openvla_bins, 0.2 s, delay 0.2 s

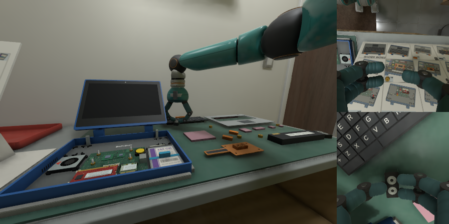R 38 44 485, 0 98 18, 95 5 -31, 14, tips 0 -17 129, 12 14 130, -12 14 130. L -400 -98 68, -1 98 18, -97 4 -25, 24, tips 0 22 129, 12 -20 131, -12 -20 130. Base. Camera 164, 0 -98 -18

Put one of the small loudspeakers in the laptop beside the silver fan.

138 129 115 127 70 123 0 128 129 128 128 127 128 128 127 128 128 128 128 128 128 128 49 128 128 128 128 128 128 128 128 128 128 128 128
